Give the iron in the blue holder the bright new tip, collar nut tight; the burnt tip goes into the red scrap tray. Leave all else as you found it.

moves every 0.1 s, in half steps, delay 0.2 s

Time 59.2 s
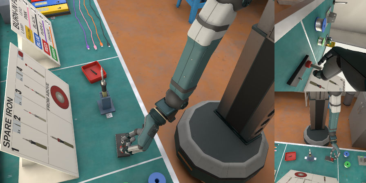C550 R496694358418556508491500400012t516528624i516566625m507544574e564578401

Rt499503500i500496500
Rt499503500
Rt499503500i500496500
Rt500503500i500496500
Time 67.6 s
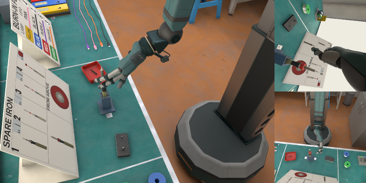C550 R483652404424557531460496408032t568591584i523637604m504639615e553535424

Rt495504497i502504495m500507493
R504512507499502503500t497502499
R509532520496504509500
R513556536495506516500t498500501i500501499
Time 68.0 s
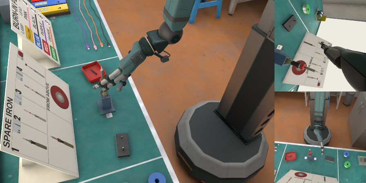C550 R483653405424557531460495409029t557604573i527642598m504652603e553536424

R517576550496506522500
R523588556496508527500
R527590551494508528500
R522576550497508524500
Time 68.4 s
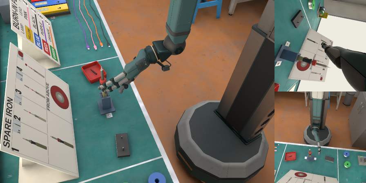C550 R486665413418548532457487411030t555604574i527643597m504653602e550549426

R505552547498508517500
R482528552498510510500
R463510558499512503500
R451502535500508500500
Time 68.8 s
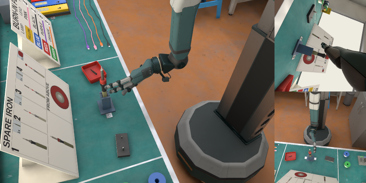C550 R488679424414536536454478414030t555604574i527643597m504653602e549573431

R442500488500500500500m498497504
R428500463499496498500m496492510
R424502459498496496500m496495506
R439500462499496498500m497495506
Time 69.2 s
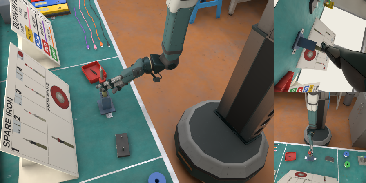C550 R478680425414534538453477415032t555604574i527644597m506658597e549577434

R463498468499496498500m498496505
R493498474498496496500m499496505
R525500482499496498500
R548498502m501501499
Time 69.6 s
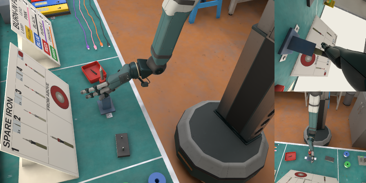C550 R468680417413535535456478413029t555604574i527644597m503651604e550580431

R558498528500502500500m501503497
R563498546500506500500
R569500545500506500500
R560500536
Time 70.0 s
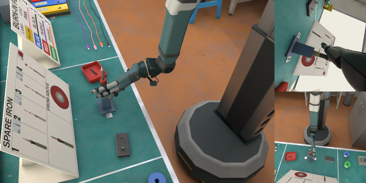C550 R478680420413536535456478413029t555604574i527644597m504653603e549577431

R537500528500504500500
R503500530500506500500
R464502539500508500500
R443502521m500501498
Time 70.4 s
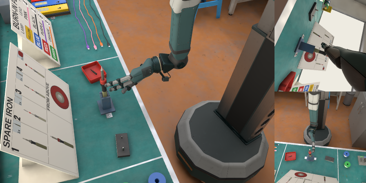C550 R489680426415536538453478415030t555604574i527643597m504653602e549575433

R434500483500500500500
R426500462499496498500m496496506
R425502461497496499500m496493508
R439500462497496499500m497495506
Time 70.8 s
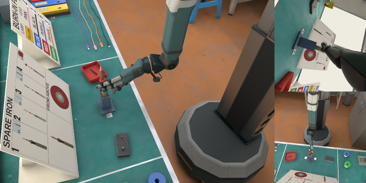C550 R476680424414535538453478414032t555604574i527644597m505657597e549577433

R463500468499496498500m498494507
R491500475499496498500m499496504
R526500484499496498500m500497503
R548498502m501501499
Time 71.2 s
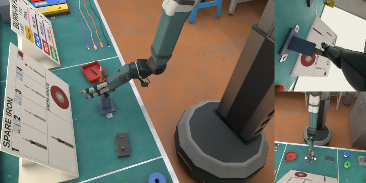C550 R467680417413535535456478413029t555604574i527644597m503652603e550580432

R558498528500502500500m502503497
R563498546500506500500
R569500545m501502498
R560500536500504500500
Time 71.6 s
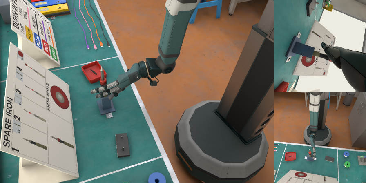C550 R480680421414536536455478413029t555604574i527644597m504652603e549576432

R537500528500504500500
R517500518
R506502511
hold
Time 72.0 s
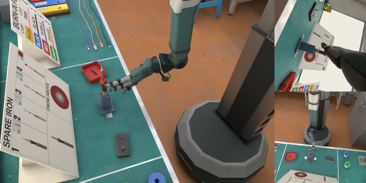C550 R489680426415536537453478415030t555604574i527643597m504654602e549575433

hold
hold
R472500519500506500500
R446500531500508500500
R437500502500502500500
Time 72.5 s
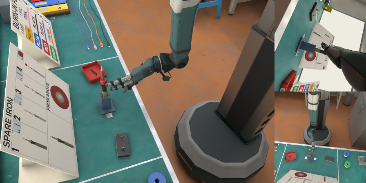C550 R489680427415536538453478415030t555604574i527643597m504654602e548575434

R431500469498496501500m496496505
R427502460497496499500m495495506
R431502460499496498500m496495506
R451500463499496498500m497494508
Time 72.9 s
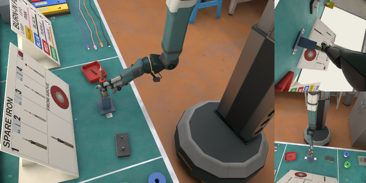C550 R478680425414535538453478415032t555604574i527644597m507657597e549577434

R478498471497496499500m498494508
R510500481m499496504
R538500491499496498500m501500500
R555498514499500498500m502503496
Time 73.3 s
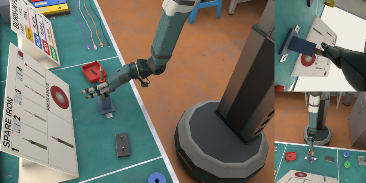C550 R468680417413535535456477413028t555604574i527644597m503650606e550580431

R561498538500504500500m502504496
R566500547500506500500
R567500541
R549498533501504502500
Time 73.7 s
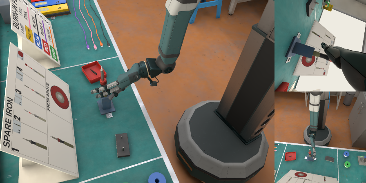C550 R478680420414536535455477413029t555604574i527644597m504652603e549577431

R521500527501504502500
R484502533500508500500
R453502536500508500500
R438500503500502500500m499499501
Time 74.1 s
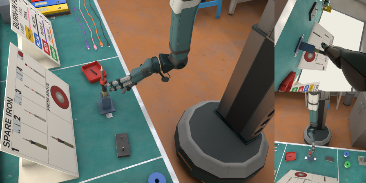C550 R488680426414536538453477415030t555604574i527643597m504654602e549576433

R429500470500496500500m496496506
R424502459499496498500m495496506
R429502461498496496500m496493508
R450500465499496498500m496492509
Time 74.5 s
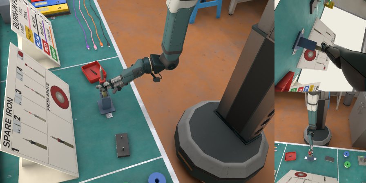C550 R478680425414535538453478415032t555604574i527644597m507658596e549577434

R476500472497496499500
R510500476497496499500m499497502
R542498477499494498500m501501499
R564498484m502503497
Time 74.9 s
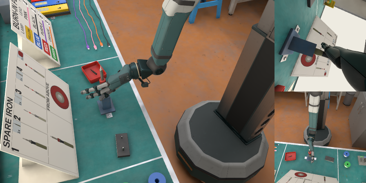C550 R468681417413535535456478413029t555604574i527644597m502651605e550580431

R575498492500494500500
R583500485500492500500
R582502479500492500500
R557502483500494500500
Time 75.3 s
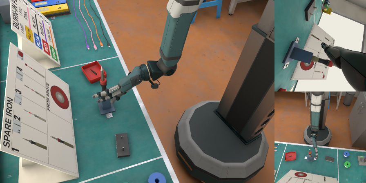C550 R480680413412536532459478412029t555604574i527643597m504652603e550577428

R528500489501496502500
R510500497
hold
hold
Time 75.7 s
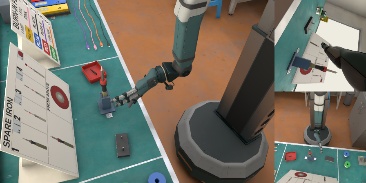C550 R492680410411536527464478410030t555604574i527643597m504653602e551576424

hold
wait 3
Rt503499501i500498502
Rt519481512i498490511m500494506
Rt521453530i496481518m500479516
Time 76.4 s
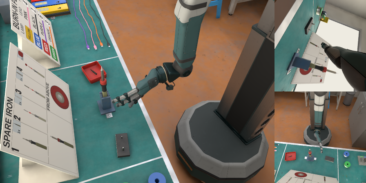C550 R493681410411535527464478410030t556603574i527643597m504653602e551576424

Rt500424544i495472521m500471518
Rt457409540i496473517m500462516
Rt446427523i498481510m500473509
Rt456460507i499490505m500483504
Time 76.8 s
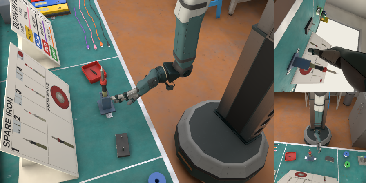C550 R493681410411535527464478410071t564534618i522616619m504623621e551576424

Rt480479497m500494501
Rt490490497
R497492499500500496500t493509499i500489501m500488500
R495476496501500488500t495514501i500488501m500488500
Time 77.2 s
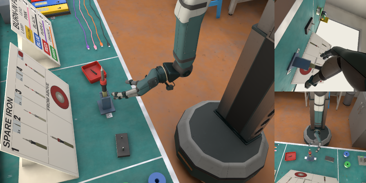C550 R493681410411535527464478410096t520490624i521605625m504606625e551576424

R489458492502500478500t498515501i500488500m500489500
R479442486505500470500t499512500i500490500m500488500
R471436479506500465500t500511500i500489500m500488500
R467438477505500463500t500512500i500489500m500488500
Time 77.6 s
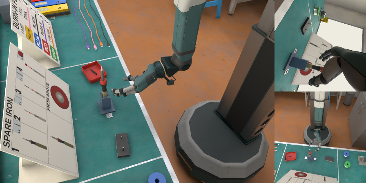C550 R491673408417547528461485409071t515506625i521590625m504592625e550560423

R472442477505502466500t500511500i500489500m500488500
R483452480504502473500t500504500
R491470487502500483500t500505499i500496499m500497499
R496488493t500502500i500495500m500496500
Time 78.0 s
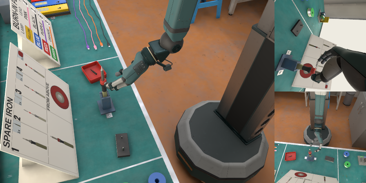C550 R486662404429563530459497409046t515518625i521578626m504579626e552543422

Rt500500499i500499500m500499500
Rt501509498i500492499m500495499
R495500503497504495500t500502500i500499500m500497500
R488504504493510488500t500508499i500494499m500497499
